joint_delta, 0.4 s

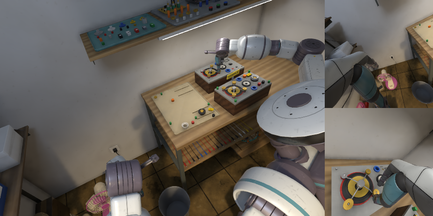R joints 148 67 -104 101 62 -97 93, 767 -524 160, 1 0 -100, 45 -89 0, 16, tips 21 33 154, 23 83 155, 9 54 93. L joints 39 82 40 129 88 -99 33, 513 456 293, 0 0 -100, -100 0 0, 119, tips 21 14 152, 30 -130 154, 6 -130 154. Torso joints 270. Base. Camera 130 503 944, 59 -42 -69, -69 -71 -16

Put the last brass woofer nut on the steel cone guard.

R507449510470520499480501t500499500i500501500m500500500 L498499498500498502499500 T502 B500500500
